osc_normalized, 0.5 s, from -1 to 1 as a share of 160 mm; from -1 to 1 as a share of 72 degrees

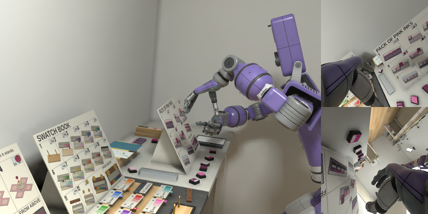R 485 71 158, 62 76 18, -72 65 -24, 46, tips 15 17 124, 24 77 125, 6 78 125, -10 40 66. L 428 363 292, 0 0 -100, -100 0 0, 96, tips 15 12 123, 21 -106 124, 4 -106 125, -13 -107 122. Base. Camera 97 1892 625, 31 -93 -21, -94 -33 8

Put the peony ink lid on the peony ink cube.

[0.081, -0.005, -0.115, 0.142, 0.562, -0.294, 0.05, 0.000, 0.000, 0.000, 0.000, 0.000, 0.000, 0.000, 0.000, 0.000, 0.000, 0.000, 0.000, 0.000, 0.000, 0.000, 0.000, 0.000, 0.000, -1.00, 0.000, 0.000, 0.000, 0.000, 0.000, 0.000, 0.000, 0.000, 0.000, 0.000, 0.000, 0.000, 0.000, 0.000, 0.000]
